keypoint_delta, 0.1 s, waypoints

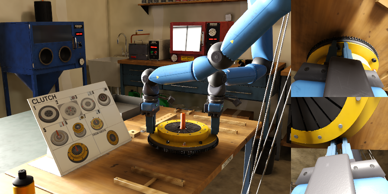R 288 442 1251, 0 100 0, 36 0 93, 18. L 17 441 1274, 0 100 0, 36 0 93, 18. Base. Camera 1343, 0 23 97, 100 1 0

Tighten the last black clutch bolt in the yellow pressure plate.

R500500506527500500473500500 L500500495472501499527501499 B500500500
